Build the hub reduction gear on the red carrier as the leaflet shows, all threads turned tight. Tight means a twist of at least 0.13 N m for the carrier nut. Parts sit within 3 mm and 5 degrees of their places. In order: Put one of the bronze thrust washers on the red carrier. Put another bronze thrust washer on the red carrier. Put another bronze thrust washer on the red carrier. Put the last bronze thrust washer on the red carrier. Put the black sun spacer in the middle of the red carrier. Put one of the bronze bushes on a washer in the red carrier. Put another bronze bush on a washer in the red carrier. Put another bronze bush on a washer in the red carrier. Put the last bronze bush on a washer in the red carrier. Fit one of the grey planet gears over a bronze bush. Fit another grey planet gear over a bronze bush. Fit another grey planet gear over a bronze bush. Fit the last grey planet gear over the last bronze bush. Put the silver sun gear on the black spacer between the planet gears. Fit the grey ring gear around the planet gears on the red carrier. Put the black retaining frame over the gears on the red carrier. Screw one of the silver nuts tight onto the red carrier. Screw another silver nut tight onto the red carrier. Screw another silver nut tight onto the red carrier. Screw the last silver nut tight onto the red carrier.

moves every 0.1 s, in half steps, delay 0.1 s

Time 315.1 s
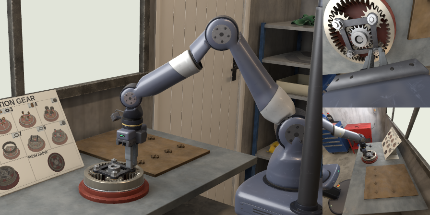C514 R480647639500600501566499575016e546537628

R503500500499616501500
R503500500499614501500
R503500500499614501500
R503500500499612501500
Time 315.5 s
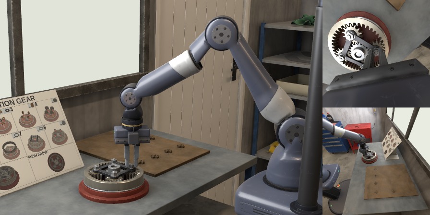C514 R480647639500600501600500497016e546537628

R503500500499614501500
R503500500499616501500
R503500500499616501500
R503500500499616501500
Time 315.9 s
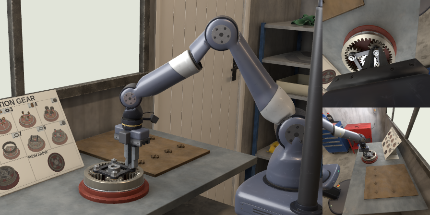C514 R480647639500600501562500422016e546537628

R501500501499606501500
R501500501500566500500
R501500501500524500500
hold
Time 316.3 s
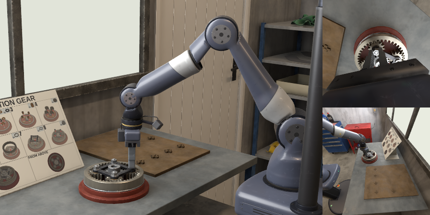C514 R480647639500600500505500400016e546537628

hold
R501498501500490500511
R501498501500476500500
R501498501500456500500
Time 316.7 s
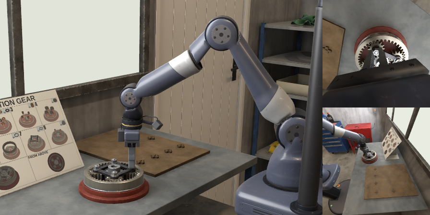C514 R480647639500600500510500401020e546537628

R503500500500436500500
R503498500500414500500
R503498500500394500500
R501498501500386500500
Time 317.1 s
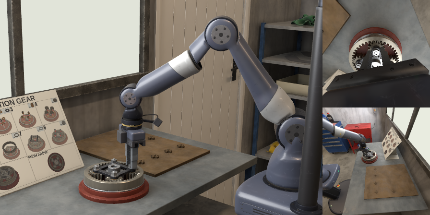C514 R480647639500600501561500421027e545537628

R501498501500384500500
R501498501500382500500
R503498500500382500500
R503498500500384500500
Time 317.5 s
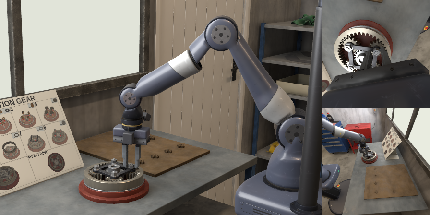C514 R480647639500600501600500497027e545537628

R503498500500382500500
R501500501500382500500
R501500501500382500500
R501498501500382500500
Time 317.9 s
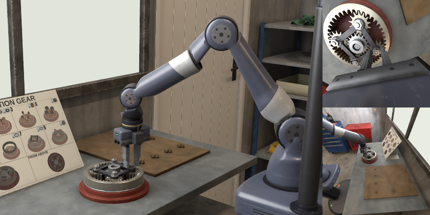C514 R480647639500600501566499575027e545537628

R503498500500384500500
R503498500500384500500
R503498500500384500500
R501498501501384501500
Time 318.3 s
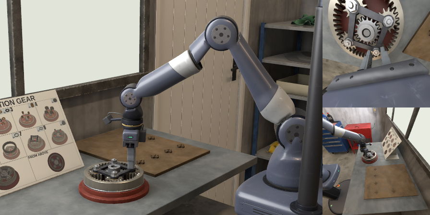C514 R480647639500600500483500599027e546537628

R503498503501382501500
R503498500500382500500
R503498500500384500500
R503500500500382500500
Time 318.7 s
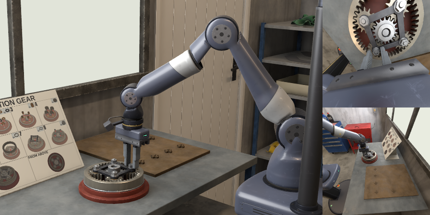C514 R480647639500600500413500550027e546537628

R501500501500382500500
R501498501501382501500
R504498501501390501473
R503498500500434500500
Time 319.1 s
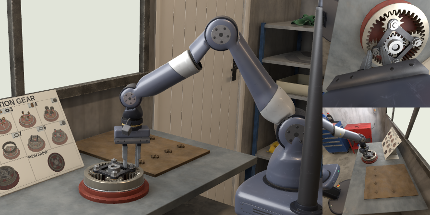C514 R480647639500600500407500464027e546537628

R501498501500478500500
hold
hold
R501498501500500500500
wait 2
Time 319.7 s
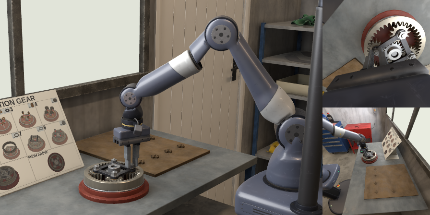C514 R480647639500600500416500446016e545537629

R501498501500550500500
R501498501500598500500
R501498501500614500500
R501498501500616500500
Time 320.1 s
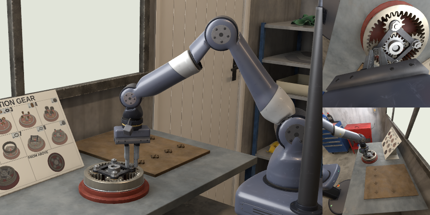C514 R480647639500600500400500502016e546537628

R501498501500614500500
R501498501500614500500
R501498501500614500500
R501498501500616500500
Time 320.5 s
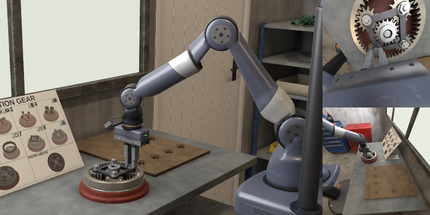C514 R480647639500600500437500577016e545537628

R501498501500614500500
R501498501500616500500
R501498501500614500500
R503498500499616501500
